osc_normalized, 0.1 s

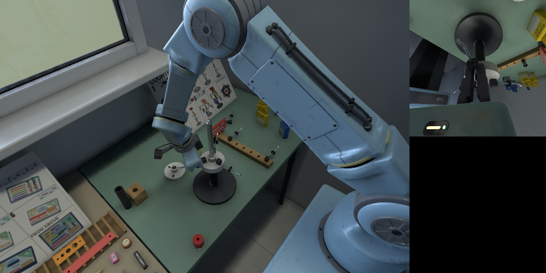R 519 43 161, -13 -22 -97, 88 -48 -1, 7. Base. Camera 126 354 738, 54 -49 -69, -73 -68 -8

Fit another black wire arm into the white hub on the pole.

[0.000, 0.000, 0.000, 0.000, 0.000, 0.000, 0.56, 0.000, 0.000, 0.000]
